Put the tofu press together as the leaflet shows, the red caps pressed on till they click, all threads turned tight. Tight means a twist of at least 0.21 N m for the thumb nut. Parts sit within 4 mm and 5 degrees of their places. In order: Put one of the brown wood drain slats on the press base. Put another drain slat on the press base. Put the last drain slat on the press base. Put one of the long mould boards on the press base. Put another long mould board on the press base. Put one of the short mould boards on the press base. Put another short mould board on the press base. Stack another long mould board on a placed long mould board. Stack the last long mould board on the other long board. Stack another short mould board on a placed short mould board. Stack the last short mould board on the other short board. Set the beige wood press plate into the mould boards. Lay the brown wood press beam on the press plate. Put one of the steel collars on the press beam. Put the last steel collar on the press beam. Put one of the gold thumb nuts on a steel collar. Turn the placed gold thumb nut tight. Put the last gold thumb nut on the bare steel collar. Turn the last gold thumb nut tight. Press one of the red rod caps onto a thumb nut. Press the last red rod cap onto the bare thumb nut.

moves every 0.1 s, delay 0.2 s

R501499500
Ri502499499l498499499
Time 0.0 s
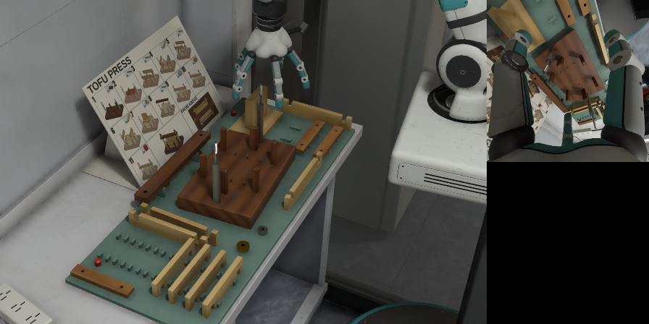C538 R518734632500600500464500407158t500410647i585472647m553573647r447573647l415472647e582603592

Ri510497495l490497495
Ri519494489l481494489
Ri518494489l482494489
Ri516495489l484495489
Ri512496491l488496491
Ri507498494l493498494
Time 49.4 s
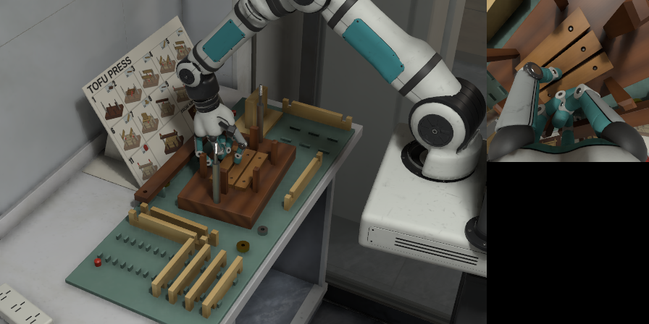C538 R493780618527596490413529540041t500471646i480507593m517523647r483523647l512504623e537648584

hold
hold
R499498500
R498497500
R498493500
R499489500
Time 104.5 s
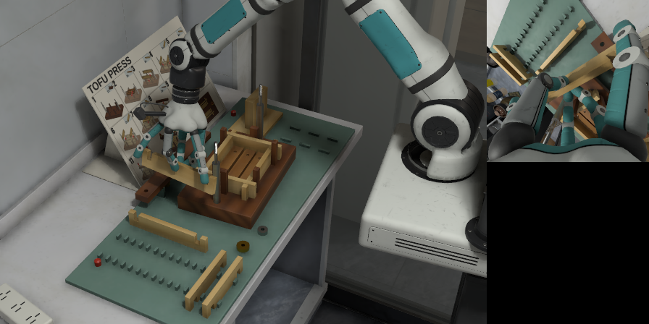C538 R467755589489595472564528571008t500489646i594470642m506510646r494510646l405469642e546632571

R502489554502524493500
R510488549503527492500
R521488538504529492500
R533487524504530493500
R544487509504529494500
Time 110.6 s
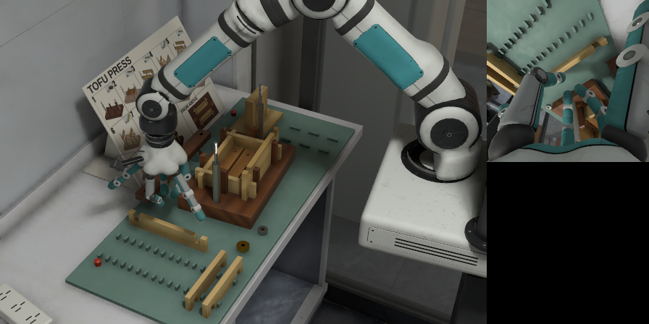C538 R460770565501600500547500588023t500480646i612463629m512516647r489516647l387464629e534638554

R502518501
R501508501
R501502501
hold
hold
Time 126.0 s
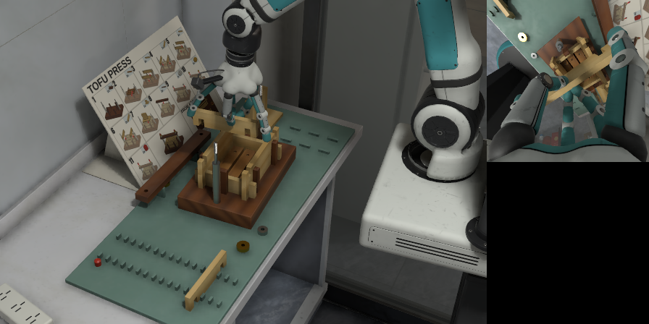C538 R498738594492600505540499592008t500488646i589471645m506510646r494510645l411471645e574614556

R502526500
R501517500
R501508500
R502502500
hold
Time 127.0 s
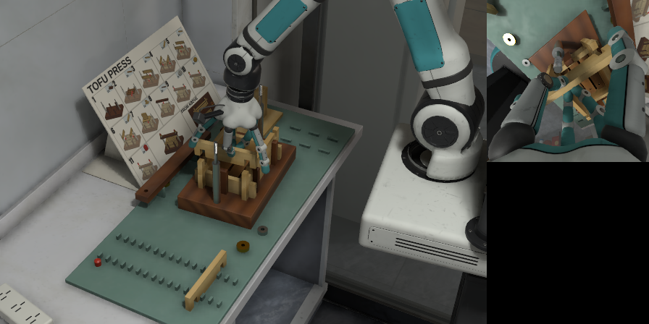C538 R498754594490599506540498592008t500488646i589471645m506510646r493510645l411471645e566617560

R502503501
R500503499
R500503499500500499500
R501504500
R501504501
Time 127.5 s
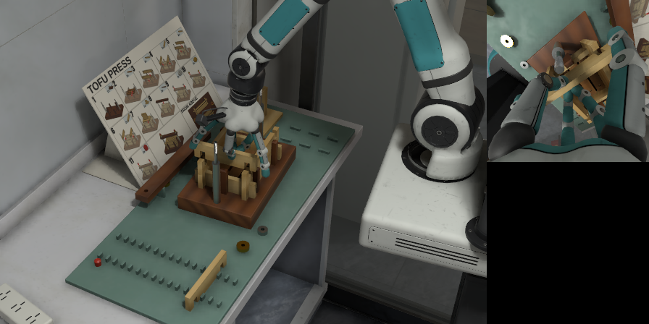C538 R498756594488599506540500592008t500488646i589471645m506510646r494510645l411471645e565617561

R501504501499500499500
R501504500
R500504500
R501503500
R502502500m491479486r508481487
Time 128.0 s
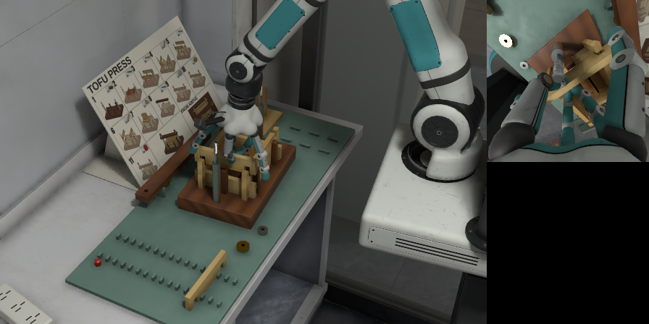C538 R498759594490599505540500592008t500488646i589471645m506510646r494510645l411471645e563619562

R502502500500500499500
R501501501
R499501501
R501501500500500501500
R503501499
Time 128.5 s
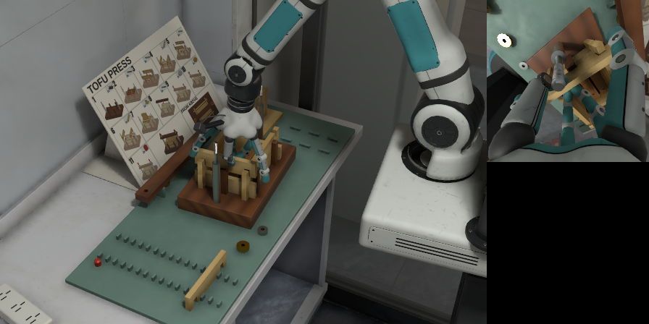C538 R498761594491599505540499592007t500488646i589471645m506510646r493510645l411471645e561620562

R502501500500500501500
R500501501
R500502501500500501500
R502503500501500502500
R503503500
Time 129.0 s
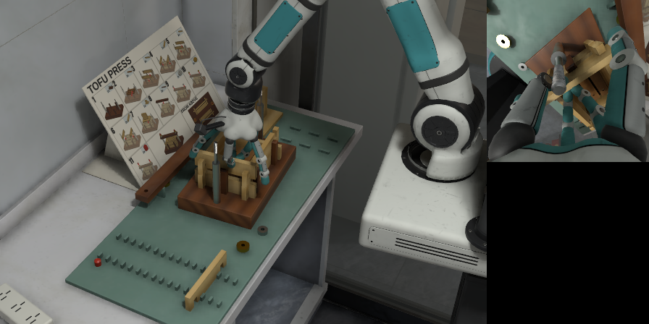C538 R498762594489599505540500592007t500488646i589471645m506510646r493510645l411471645e561620563

R502503500t500524483m492479485
R501505500500500501500
R501505500
R502504500
R501502500
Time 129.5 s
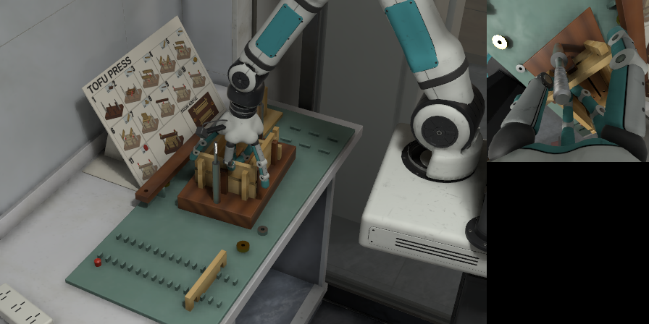C538 R498765594487599506540500592007t500488646i589471645m506510646r493510645l411471645e560621563

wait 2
Rt500520487m492484489r507485490
Rt500508496m498493497r502494497
Rt500499500m501500500r500501500
hold
Rt500500499m500500499r499501499
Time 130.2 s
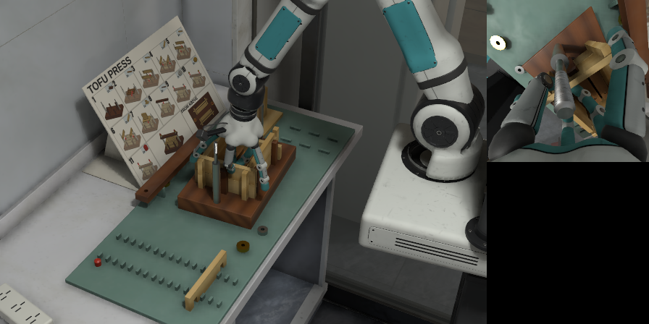C538 R498765594487599506540500592009t500487647i589471645m507510647r493510646l411471645e559621564

R501500500t500500499m500500499
Rt500498499m502502499r498502499
R501498500t500495500i507498497m504505500r496504501l493498496
R501488501t500494500i513496493m505505500r496505501l487496492
R501476501t500497500i513496492r497503501l484495490
R502462500i513496491m501501501r499501501l487496491
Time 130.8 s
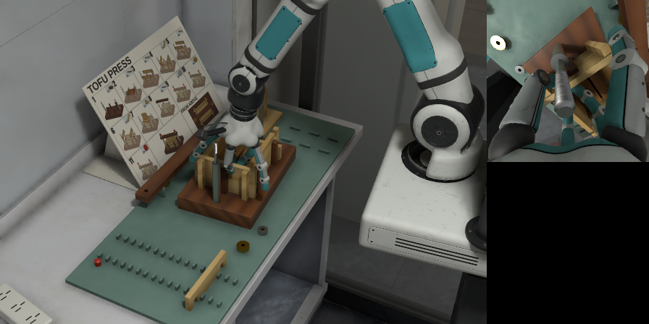C538 R498764594487599506540500592020t500481646i595469642m510515646r489515646l406470642e561620563

R501451499500499500500i512496491l490497493
R500445496500497499500i509497492l492497494
R499447492500494499500i506498495l494498495
R496460479500485498500
R494477466500476497500i503499497
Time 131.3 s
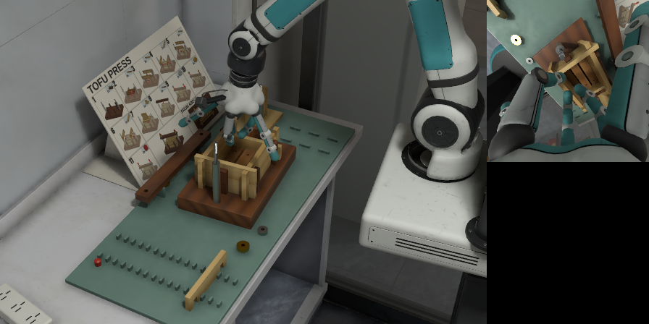C538 R498738592487599506535499594023t500480646i610464632m511516647r488516647l389464631e577612554

R492501459500471497500i502499498
R491521457500470498500
R492531456500469498500
R492533455499469499500
R492533456499469499500
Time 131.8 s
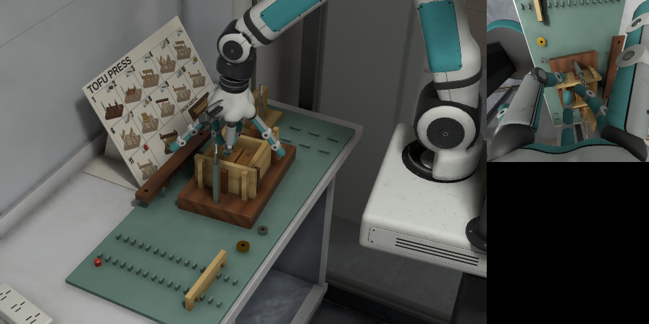C538 R493741570490600501483497598023t500480646i613463629m511516647r488516647l388464630e575613550

R493533456499469499500
R492533456498469500500
R492534457498470501500
R493535460498472501500
R494535465498475501500
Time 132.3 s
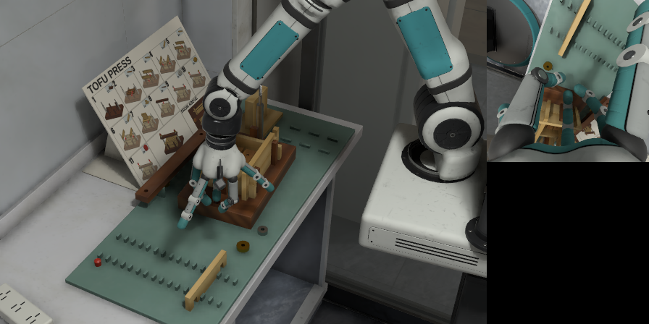C538 R488760545494600495431499572023t500480646i613463629m511516647r488516647l388464630e558619546

R496533474498481501500
R498530483499488501500
R499523492499494501500
R501516498499498501500
R501508501
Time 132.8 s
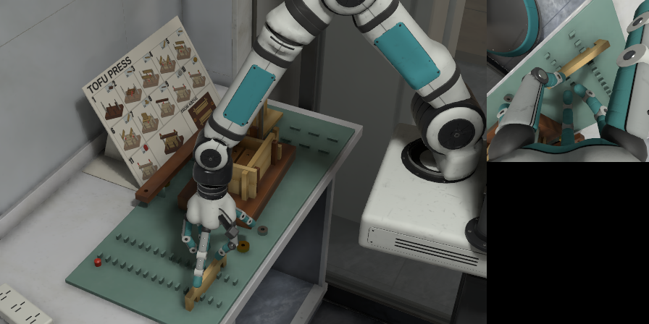C538 R485777532495600491412500547023t500480646i613463629m511516647r488516647l388464630e543629541

hold
hold
hold
R503501500500503500500
R505504499500506500500
R505508499
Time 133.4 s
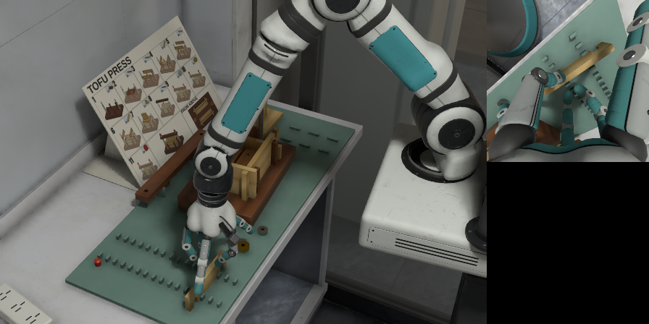C538 R485779532495599491412500548023t500480646i613463629m511516647r488516647l388464630e542630541

R503511500
R501511500
R501509500
R501504501
R501501501
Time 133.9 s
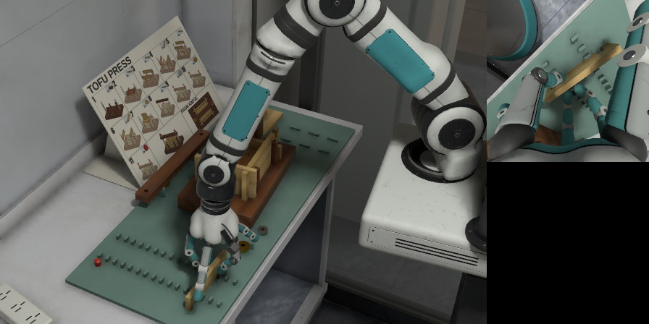C538 R487785531495599491414500552023t500480646i613463629m511516647r488516647l388464630e539633540

hold
hold
Rt500501501m499498500r501498500
Rt500504501m497495500r503496500
Rt500505500r503496500
Rt500506500m496495500r503496500
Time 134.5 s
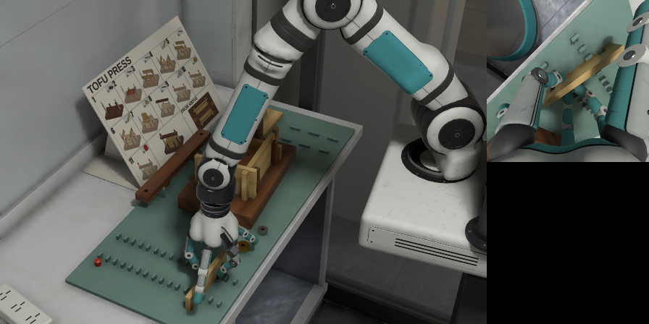C538 R486786531494599491414500552022t500481647i613463629m511515647r489515647l388464630e538633540

Rt500506499m496495499r503495499
Rt500502499m496495499r504495499
Rt500506497m497495497r503495497
Rt500515490i497501503m492488491r508489492l505501504
Rt500524483i494502505m488483485r512483486l506502505
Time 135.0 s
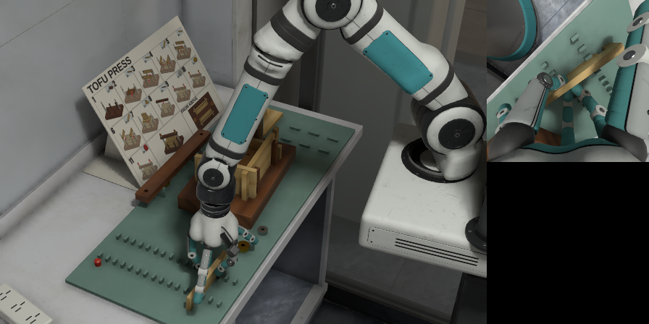C538 R486785531494599491414500552011t500485647i613463629m507510648r492511648l388464630e538633540

Rt500525482i492503507m487482485r512483486l506502505
R502497500m488481485r511482486l506502505
R502487500i494502505l506502505
R502475501i494502505l506502504
R502460502i494502504l506502504
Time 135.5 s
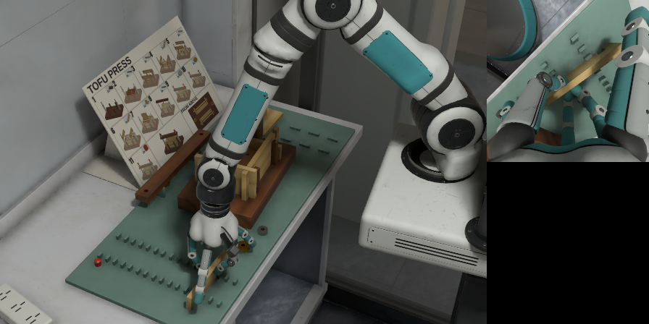C538 R487785531494599491414500551007t500488646i605466636m506509646r494510646l395466636e540632540

R503450505500498500500i497501502l506502504
R505446512500494500500l507502504
R509448520501490500500m489481485l507502504
R514456530501485499500l506502503
R519466540501481499500l505502503
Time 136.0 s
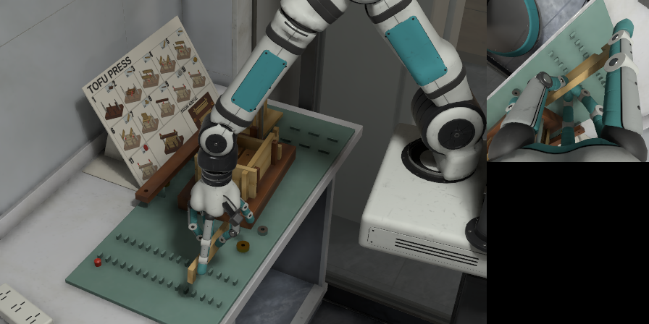C538 R488761535494599491411499546007t500488646i597469642m506509646r494510646l404469642e559618543

R522478547501477500500
R524488551502475500500
R523493554502474499500
R521493555502473499500
R518494556501473499500
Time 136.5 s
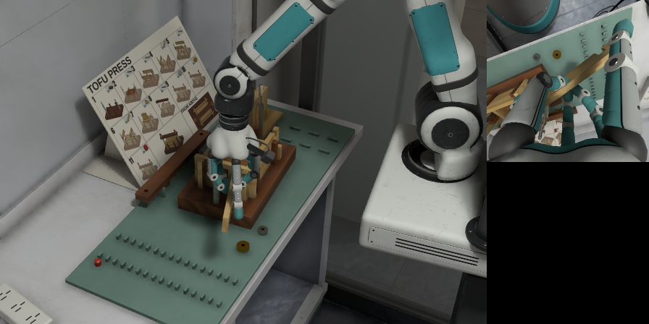C538 R499747558498600492400499507007t500488646i597469642m506509646r494510646l410471645e573613550

R514494557501473499500
R510494558501473499500m490480485r510481486
R506494558501473499500
R502494558501473499500
R499494558501473499500
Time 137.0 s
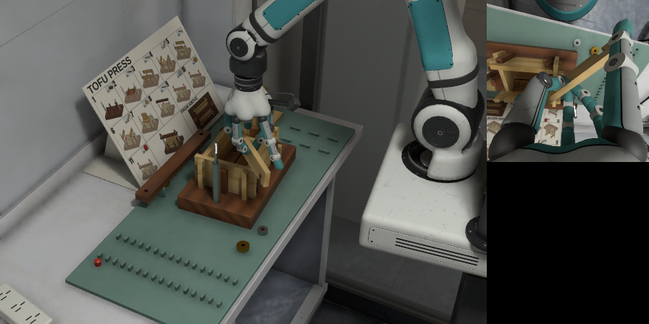C538 R507744589503600492409499458007t500488646i597469642m506509646r493510646l410471645e572614559

R496495559500474499500
R494497558500474499500
R494503555500475499500
R495510550500477499500
R497520536500483500500
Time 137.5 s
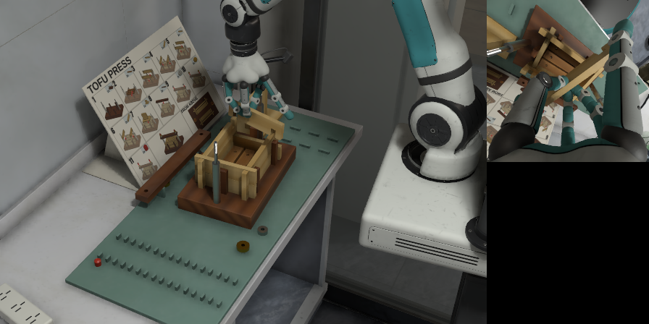C538 R505741620508600494441500419007t500488646i597469642m506509646r493510646l410471645e564621573

R498526521500490500500
R499524509
R500518503
R501509500t500523484i503499498m491479485r509481486
hold
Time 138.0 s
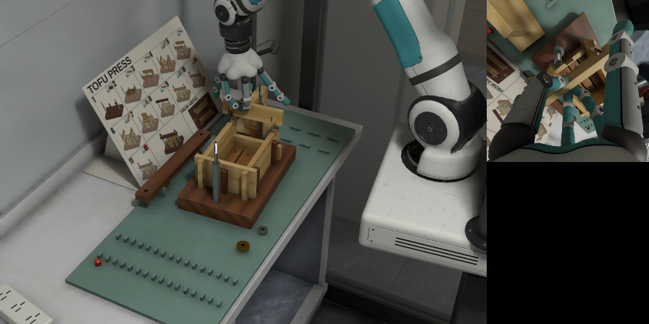C538 R504752635510599495460500408007t500488646i597469642m506509646r493510646l410471645e558629582

hold
hold
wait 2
R501500499
hold
R500499499
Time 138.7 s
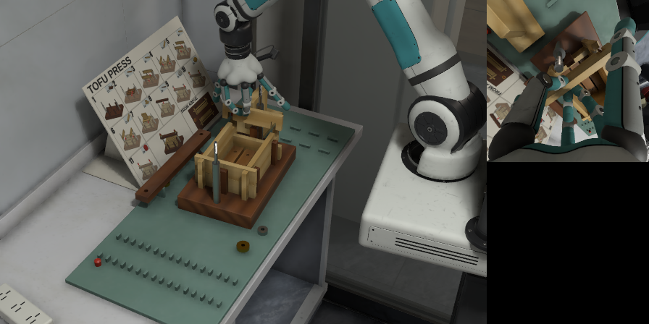C538 R504754634510599496460500408007t500488646i598468641m506509646r493510646l410471645e557630582

hold
Rm491479485r508481487
R501500499501501499500
R501502499504503497500
R501504499505504496500
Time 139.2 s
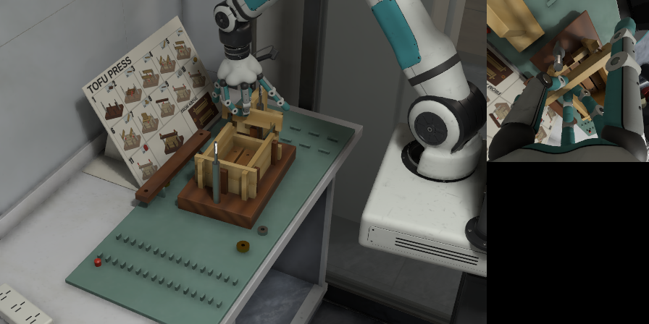C538 R504754634510599496459501409007t500488646i598468641m506509646r493510646l410471645e557630582

R501504500
R501503500
R501502499501500501500
R501503498
R501504499
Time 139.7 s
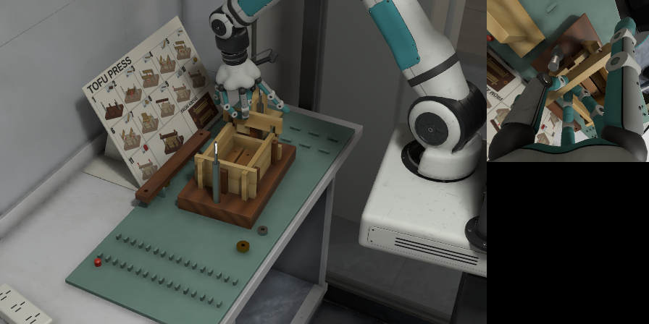C538 R504757634514599500456506410007t500488646i598468641m506509646r493510646l410471645e555630582

R501504500500500501500m492478485r507480487
R502504500
R502504499500500501500
R501504499501500501500
R501503500501500501500
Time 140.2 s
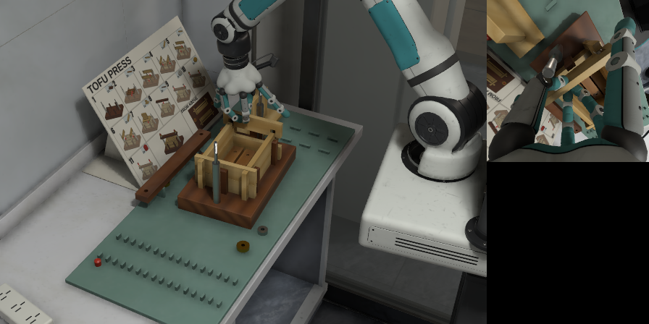C538 R504759634512599501456506410007t500487646i598468641m506509646r493509646l410471645e555631582

R500502500
R501501500
R502501499
R502501499
R499501501
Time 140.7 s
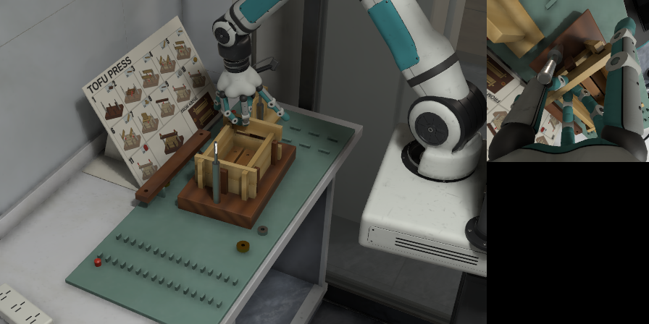C538 R504761634511599502456507411007t500487646i598468641m506509646r493509646l410471645e555631583

R499502501499500499500
R501501500
R502501499
R500501500500500499500
R499503500
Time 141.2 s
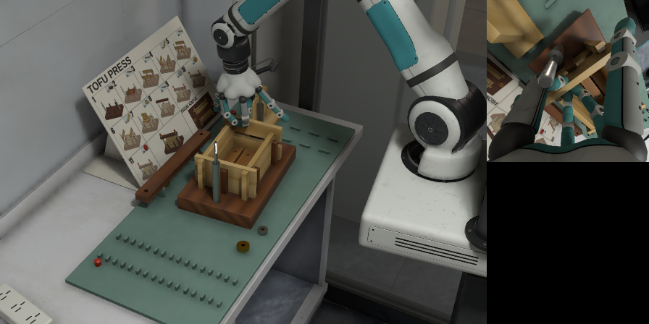C538 R504762634512599501456506410007t500487646i598468641m506509646r493509646l410471645e554632583

R500504500499500499500
R501504500
R501504500
R501504499
R501503499m493478485
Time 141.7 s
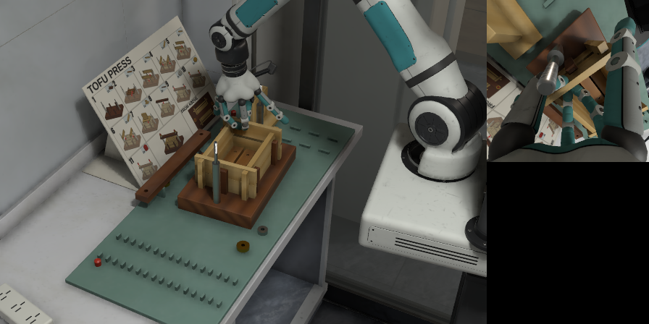C538 R504765634514599500456506410007t500487646i598468641m506509646r493509646l410471645e552634585

R501502500
hold
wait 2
Rt500514492i501500500m495488493r504489494
Rt500501499m500499499r500499499
Rt500499500m501500500r500501500
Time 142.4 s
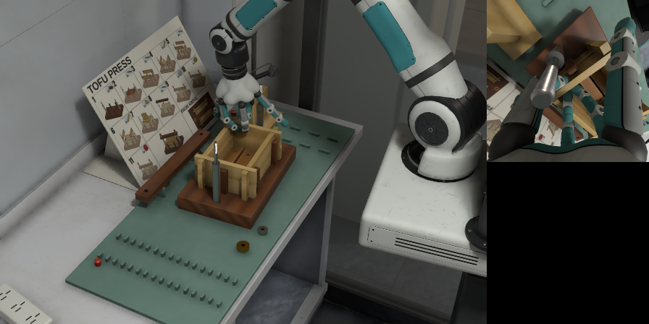C538 R504766634514599500456506410008t500487646i599468641m506509646r493509646l410471645e552635585

Rm501500500
Rt500500499i499500501m501500499r499500499
Rt500500499m501501499r499500499
Rt500496499i499500501m503503499r497503499
R501498499t500491500i507498495m507509500r494508501l489496493
R500488500500501500500t500488500i510497492m508511500r490512500l487496492
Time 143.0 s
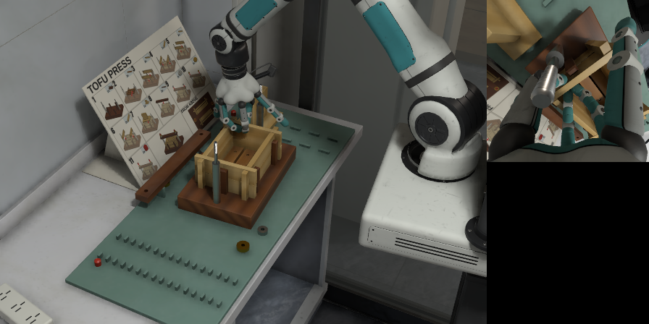C538 R504766634514599500456506410013t500484646i598468641m508511646r492512645l410471645e552635585

R497478503501503500500t500489501i507498494m507511501r488515501l487496492
R488474514502512501500t500494501r492510501l488496491
R477476525503521502500i504498497r498503501l490496492
R470486534503527502500i511496490m501501500r501499501l491497493
R469496537503531503500i511496491
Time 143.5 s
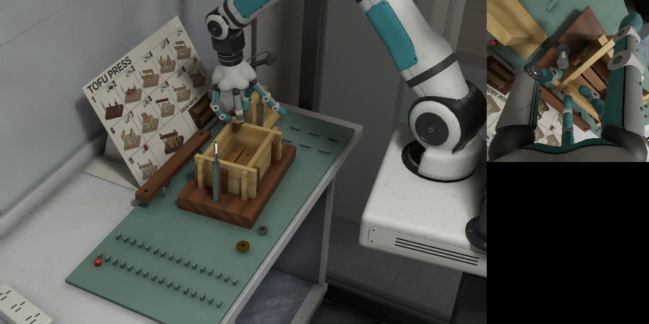C538 R498756640512599500441508420044t500471647i603467638m517523647r481526646l393465634e552634585

R475503536503532503500
R483504534503532503500i504499496r501499500
R495504531503532504500
R507504529503531504500
R521504527503531503500
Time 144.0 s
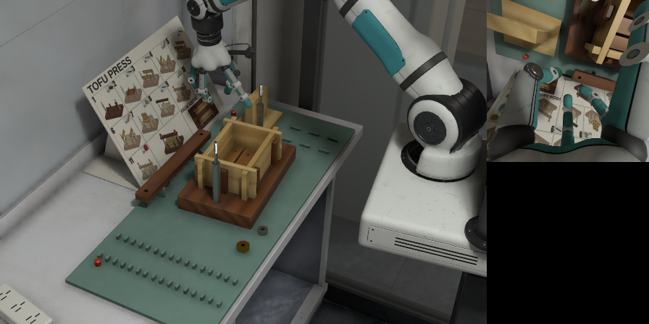C538 R486757659508600499405507469042t500471647i612463629m517523646r483524647l387464630e547648596

R531504525502532503500
R538504522502531504500l500500499
R541505520501529503500
R538507517500525502500
R530510513500519502500l496499496
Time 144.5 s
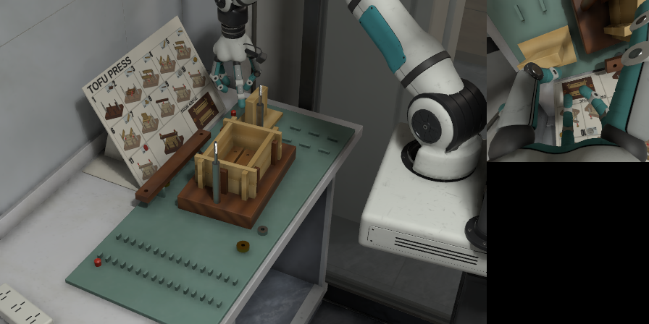C538 R503760673501600500404501527042t500471647i613463629m517523646r483524647l389464631e555647602

R519511508501512501500l496499496
R510511503501506500500
R504506500
R501501499500501500500
hold
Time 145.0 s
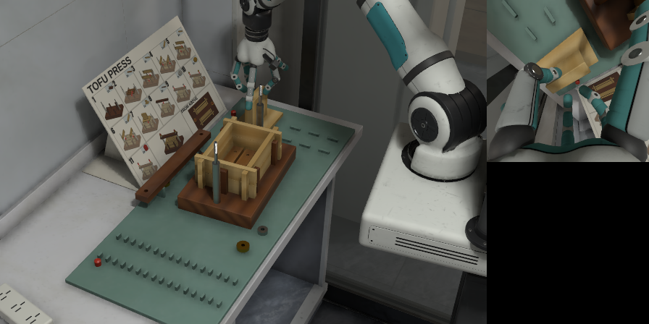C538 R512765677500600500412500547042t500471647i613463629m517523646r483524647l390465632e559647605

hold
R501506499
R501512499
R500514499
R500511499
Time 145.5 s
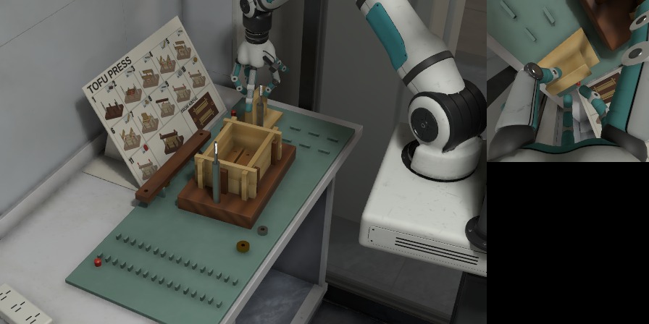C538 R512768677500600500412500547042t500471647i613463629m517523646r483524647l390465632e559649606

R501506499
hold
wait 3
Rt500503499m499499500r501498500l497499497
Rt500506499m497496500r503496500
Rr503496500
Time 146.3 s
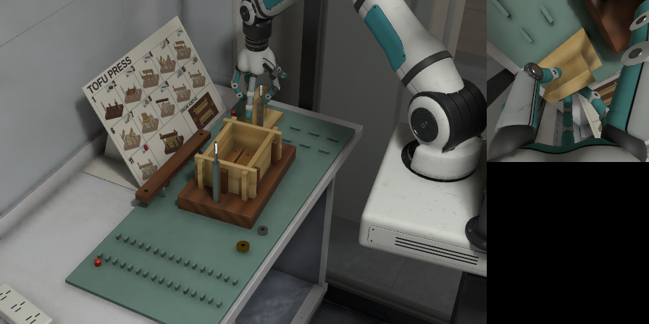C538 R512772677500600500412500547042t500471647i613463629m517523646r483523647l390465632e558651607

Rt500505500m497496500r503496500
Rt500504500m497496500r503496500
Rt500504500m497496500r503496500
Rt500504500m497496500r503495500
Rt500499500m497496500r503495500
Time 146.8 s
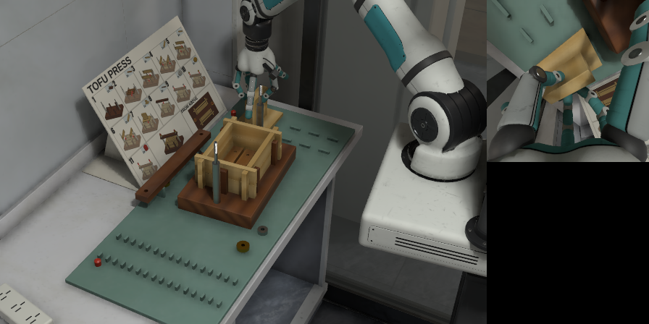C538 R512772677500600500412500547027t500479646i613463629m513518647r487518647l390465632e558651607

Rt500504498m498496498r503496498
Rt500515492i496501504m492489493r508488492l499499499
Rt500525485i494502505m488483487r513482486l502500502
Rt500527481i494502505m487481485r513480484l505501504
R500496499t500527482i494502505m489480486r512479485l507502506
R500486499i494502505m491480487r510479486l506502505
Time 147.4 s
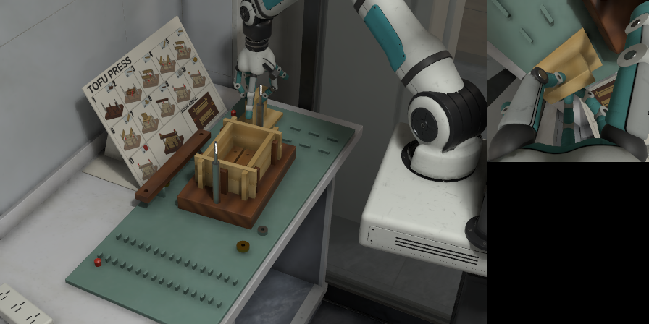C538 R512772677500600500412500547019t500481646i607465634m508515645r492515646l392465634e558651607

R500473499i494502505r509479486l506502504
R498457498i494502504m492479487
R494446496i494502504r508478486l503501502
R485444492500499500500i494502504l505502503
R475450487i494502504l506502503
